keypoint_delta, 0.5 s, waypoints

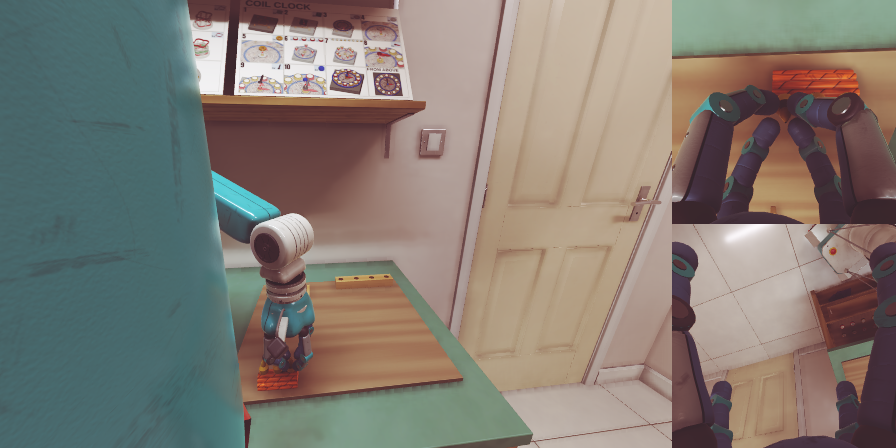R 368 -208 -329, 0 100 0, -51 0 86, 126, tips 0 -73 123, 72 0 123, 0 72 123, -72 0 123. L -76 325 304, 0 100 0, -66 0 -76, 12, tips 0 12 123, 14 0 123, 0 -13 123, -13 0 123. Base. Head 60 16. Camera 1185, 0 27 96, 100 0 0

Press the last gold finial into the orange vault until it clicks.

R500500500r500500500 L500505501508501508491501489t500488494i483500491m500516492r517500491 B500500500 E500500
